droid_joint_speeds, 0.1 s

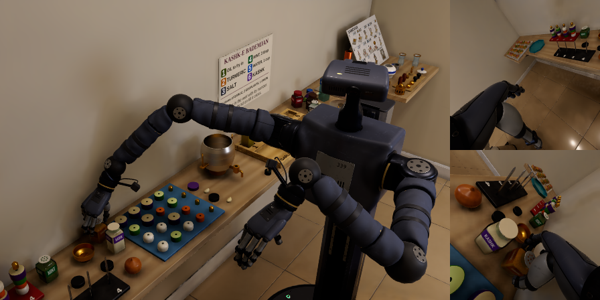R joints -63 127 -13 63 -130 -28 -110, 521 -657 65, 3 -17 -98, 99 17 0, 63, tips 15 8 124, 24 86 126, 6 86 126, -10 40 66, -22 39 60. L joints 86 18 -54 99 60 -102 45, 545 15 367, 0 0 -100, -93 37 0, 96, tips 15 12 123, 21 -106 124, 4 -106 125, -13 -107 122, -28 -104 102. Torso joints 674. Base. Camera 1287 463 1192, -68 -51 -53, -60 80 1

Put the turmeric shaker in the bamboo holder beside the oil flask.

[-0.01, 0.00, 0.01, 0.00, 0.00, 0.00, 0.00, 0.42, 0.000, 0.027, 0.000, 0.000, -0.021, 0.000, 0.000, -0.026, 0.000, 0.000, 0.000, 0.000, 0.000, 0.000, 0.000, 0.00, 0.00, 0.00, 0.00, 0.00, 0.00, 0.00, 0.00, 0.000, 0.000, 0.000, 0.000, 0.000, 0.000, 0.000, 0.000, 0.000, 0.000, 0.000, 0.000, 0.000, 0.000, 0.000, 0.000, 0.000, 0.000, 0.00]
